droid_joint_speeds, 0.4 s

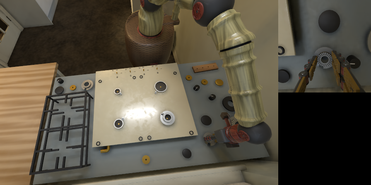R joints -12 51 21 51 0 57 17, 787 168 36, 0 0 -100, 9 100 0, 40. Torso joints 268. Base. Camera 781 -193 747, -42 5 -91, 18 98 -4

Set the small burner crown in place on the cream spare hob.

[0.00, -0.07, 0.00, 0.04, -0.02, 0.01, 0.01, 0.77, 0.000, 0.000, 0.000, 0.000]
